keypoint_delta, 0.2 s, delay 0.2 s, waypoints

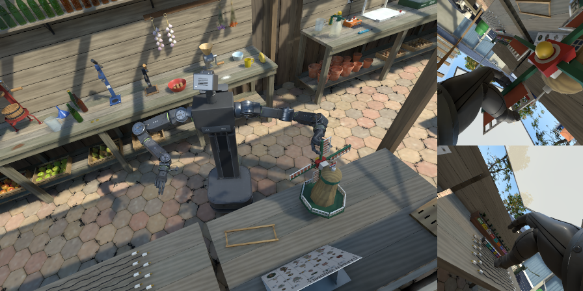R -496 1107 690, -24 66 -71, 20 -68 -70, 67, tips 13 -1 105, 20 79 105, 5 79 105, -9 34 55, -18 33 50. L 429 947 767, 33 -1 -94, 93 -16 33, 53, tips 3 -5 103, 18 -71 105, 5 -71 106, -9 -36 47, -18 -35 43. Base. Camera 1408, -10 73 67, 99 14 0

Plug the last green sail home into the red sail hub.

R500500500499503503500497497t500500500i500500500m500500500r500500500l500500500 L460505484475487491523525509t509471497i501510499m500510498r500501503l500501503 B500500500
